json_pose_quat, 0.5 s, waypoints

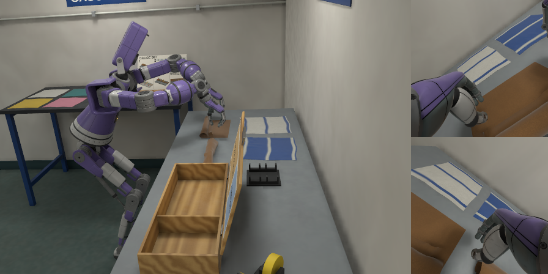R 646 -182 956, -13 0 -99, 99 1 -13, 22, tips 15 28 124, 21 65 126, 4 65 126, -13 66 121. L 628 61 947, -3 0 -100, -100 0 3, 22, tips 15 -28 124, 21 -66 125, 4 -66 125, -12 -66 122. Base. Camera 844 -2065 1628, -13 92 -37, 99 11 -6
{"right": {"position": [0.646, -0.182, 0.956], "rotation": [0.044, -0.703, -0.708, 0.046], "gripper": 0.022, "thumb": [0.015, 0.028, 0.124], "index": [0.021, 0.065, 0.126], "middle": [0.004, 0.065, 0.126], "ring": [-0.013, 0.066, 0.121]}, "left": {"position": [0.628, 0.061, 0.947], "rotation": [0.012, 0.708, -0.706, -0.011], "gripper": 0.022, "thumb": [0.015, -0.028, 0.124], "index": [0.021, -0.066, 0.125], "middle": [0.004, -0.066, 0.125], "ring": [-0.012, -0.066, 0.122]}, "base": [0.000, 0.000, 0.000]}

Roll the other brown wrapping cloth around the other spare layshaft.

{"right": {"position": [0.642, -0.195, 0.962], "rotation": [0.037, -0.703, -0.709, 0.039], "index": [0.021, 0.066, 0.126], "middle": [0.004, 0.066, 0.125], "ring": [-0.012, 0.066, 0.122]}, "left": {"position": [0.621, 0.055, 0.953], "rotation": [-0.001, 0.708, -0.706, 0.001], "gripper": 0.023, "middle": [0.004, -0.065, 0.125]}}
